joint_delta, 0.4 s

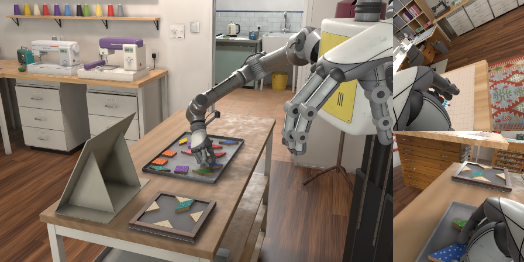R joints 11 71 -37 104 113 -58 -43, 394 -361 18, -41 23 -88, 49 87 0, 16, tips 16 27 122, 18 71 123, 7 47 76, -11 43 68. L joints -14 81 56 127 91 -96 27, 404 540 482, 0 0 -100, -100 0 0, 104, tips 9 10 133, 25 -112 135, 7 -113 135, -11 -113 131. Torso joints 823. Base. Camera 645 952 651, -13 -93 -35, -99 14 0

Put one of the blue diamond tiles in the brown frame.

R528505496553477510576485t500504499i500497499m500500499r500501498 L500500499499500500500500 B500500500
